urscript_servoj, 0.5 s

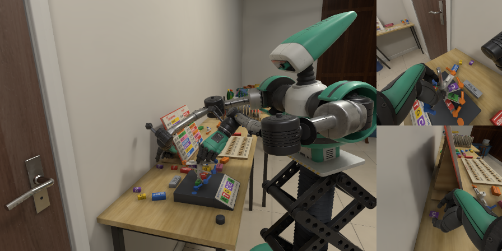R joints 90 24 -98 59 -125 109 -1, 618 -309 61, 39 -36 -85, -70 -72 -1, 16, tips 15 25 124, 15 69 125, 7 43 74, -10 40 66, -21 39 59. L joints 96 19 -94 116 42 -102 149, 475 -42 141, 33 -34 -88, -71 -70 0, 10, tips 16 -29 124, 15 -63 125, 7 -45 63, -10 -42 56, -22 -41 51. Torso joints 213. Base. Camera 693 834 519, -19 -95 -25, -98 20 -4
servoj([1.5728, 0.4260, -1.7025, 1.0329, -2.1840, 1.9033, -0.0157]) # right
rq_move(211) # right
set_thumb([0.015, 0.025, 0.124]) # right
set_index([0.015, 0.069, 0.125]) # right
set_middle([0.007, 0.043, 0.074]) # right
set_ring([-0.010, 0.040, 0.066]) # right
set_little([-0.021, 0.039, 0.059]) # right
servoj([1.6704, 0.3308, -1.6441, 2.0299, 0.7271, -1.7740, 2.5946]) # left
rq_move(227) # left
set_thumb([0.016, -0.029, 0.124]) # left
set_index([0.015, -0.063, 0.125]) # left
set_middle([0.007, -0.045, 0.063]) # left
set_ring([-0.010, -0.042, 0.056]) # left
set_little([-0.022, -0.041, 0.051]) # left
set_torso([0.213])
set_base([0.000, 0.000, 0.0000])

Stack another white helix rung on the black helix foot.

servoj([1.5061, 0.4288, -1.7378, 0.9797, -2.2177, 1.7945, -0.0388]) # right
set_middle([0.007, 0.044, 0.074]) # right
set_little([-0.022, 0.040, 0.059]) # right
servoj([1.6734, 0.3340, -1.6378, 2.0340, 0.7347, -1.7799, 2.5907]) # left
rq_move(214) # left
set_thumb([0.016, -0.026, 0.124]) # left
set_index([0.015, -0.066, 0.125]) # left
set_ring([-0.010, -0.041, 0.056]) # left
set_little([-0.021, -0.041, 0.051]) # left
set_base([0.000, 0.000, 0.0001])
